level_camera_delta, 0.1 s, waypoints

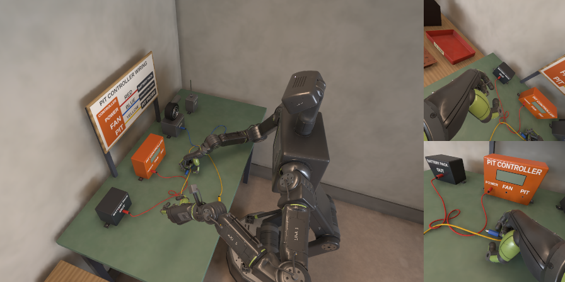R -116 1134 906, -16 86 -48, -95 -1 30, 21, tips 16 22 106, 17 71 108, 6 44 74, -10 40 66, -22 39 59. L -142 883 569, -31 48 82, 84 -26 47, 12, tips 17 -28 106, 17 -66 108, 6 -44 74, -10 -40 66, -22 -39 59. Base. Camera 1963, 1 70 71, 100 -1 0

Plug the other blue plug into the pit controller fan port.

R496502501501501501494t501504500i501495500m500500500r500499499l500500500 L500500500499498500500t500500501i500500500m500500500r500500500l500500500 B500500500
